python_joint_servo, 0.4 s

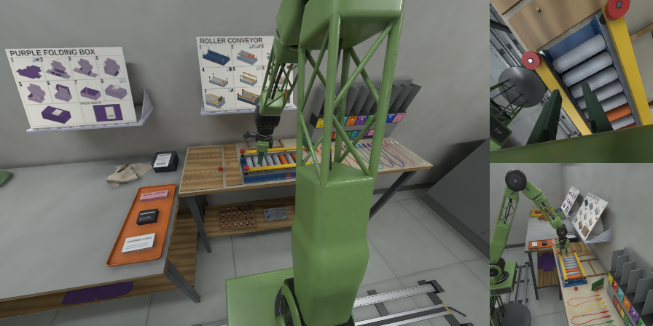R joints -1 20 130 5 28 101, 623 16 96, 4 5 -100, 97 -26 3, 36. Torso joints 553. Base. Camera 23 182 627, 74 -11 -66, -15 -99 0
arm.servo_j([-0.010, 0.351, 2.261, 0.096, 0.492, 1.758])
arm.gripper.move(0.036)
torso.move(0.553)
base.move(0.000, 0.000, 0.000)

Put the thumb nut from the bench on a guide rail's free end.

arm.servo_j([-0.008, 0.351, 2.261, 0.098, 0.492, 1.756])
base.move(0.000, -0.015, 0.000)
